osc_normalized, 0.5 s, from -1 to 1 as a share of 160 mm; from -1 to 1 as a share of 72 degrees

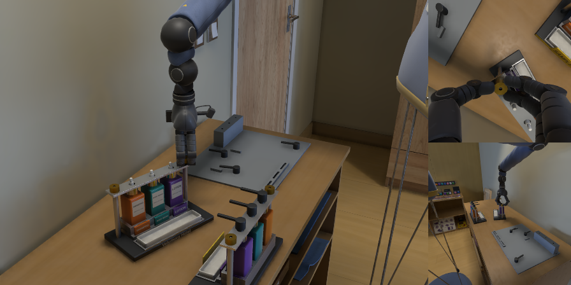R 720 -207 166, 0 0 -100, -7 100 0, 14, tips 0 -20 158, 15 16 160, -15 18 160. Base. Camera 705 1090 841, -5 -90 -43, -100 5 1

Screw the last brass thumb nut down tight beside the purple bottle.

[0.000, 0.001, -0.003, -0.003, -0.001, -0.167, 1.00, 0.000, 0.000, 0.000, 0.000, 0.000, 0.000, 0.000, 0.000, 0.000, 0.000, 0.000, 0.000]
